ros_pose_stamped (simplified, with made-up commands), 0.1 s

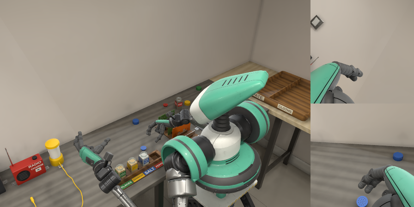R 434 44 128, 2 65 -76, 100 -5 -1, 60, tips 15 9 124, 24 84 125, 6 84 125, -10 40 66, -22 40 58. L 335 424 392, 76 -65 2, -64 -75 -18, 96, tips 15 12 123, 23 -106 124, 6 -106 125, -10 -40 66, -21 -39 60. Base. Camera -494 749 1130, 66 -51 -56, -62 -79 0
right_pose: {position: {x: 0.4341, y: 0.0441, z: 0.1282}, orientation: {x: -0.680, y: -0.646, z: -0.248, w: 0.242}}
right_gripper: {position: 0.0599}
right_thumb: {thumb_x: 0.0153, thumb_y: 0.0088, thumb_z: 0.1239}
right_index: {index_x: 0.0238, index_y: 0.0838, index_z: 0.1251}
right_middle: {middle_x: 0.0061, middle_y: 0.0837, middle_z: 0.1248}
right_ring: {ring_x: -0.0099, ring_y: 0.0403, ring_z: 0.0657}
right_little: {little_x: -0.0216, little_y: 0.0401, little_z: 0.0582}
left_pose: {position: {x: 0.3347, y: 0.4236, z: 0.3917}, orientation: {x: 0.632, y: -0.305, z: 0.688, w: 0.186}}
left_gripper: {position: 0.0960}
left_thumb: {thumb_x: 0.0151, thumb_y: 0.0123, thumb_z: 0.1230}
left_index: {index_x: 0.0232, index_y: -0.1055, index_z: 0.1243}
left_middle: {middle_x: 0.0059, middle_y: -0.1061, middle_z: 0.1253}
left_ring: {ring_x: -0.0097, ring_y: -0.0402, ring_z: 0.0663}
left_little: {little_x: -0.0214, little_y: -0.0391, little_z: 0.0598}
base: {forward: 0.0000, left: 0.0000, turn_left: 0.000}

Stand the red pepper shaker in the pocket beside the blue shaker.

right_pose: {position: {x: 0.4632, y: -0.0146, z: 0.1291}, orientation: {x: -0.691, y: -0.634, z: -0.251, w: 0.238}}
right_thumb: {thumb_x: 0.0154, thumb_y: 0.0084, thumb_z: 0.1240}
right_index: {index_x: 0.0238, index_y: 0.0839, index_z: 0.1251}
right_middle: {middle_x: 0.0061, middle_y: 0.0839, middle_z: 0.1249}
right_ring: {ring_x: -0.0099, ring_y: 0.0402, ring_z: 0.0654}
right_little: {little_x: -0.0215, little_y: 0.0402, little_z: 0.0582}
left_pose: {position: {x: 0.3344, y: 0.4239, z: 0.3916}, orientation: {x: 0.632, y: -0.305, z: 0.688, w: 0.186}}
left_thumb: {thumb_x: 0.0150, thumb_y: 0.0120, thumb_z: 0.1231}
left_index: {index_x: 0.0226, index_y: -0.1056, index_z: 0.1243}
left_middle: {middle_x: 0.0055, middle_y: -0.1062, middle_z: 0.1253}
left_ring: {ring_x: -0.0098, ring_y: -0.0404, ring_z: 0.0663}
left_little: {little_x: -0.0209, little_y: -0.0388, little_z: 0.0598}
base: {forward: 0.0001, left: -0.0001, turn_left: 0.000}
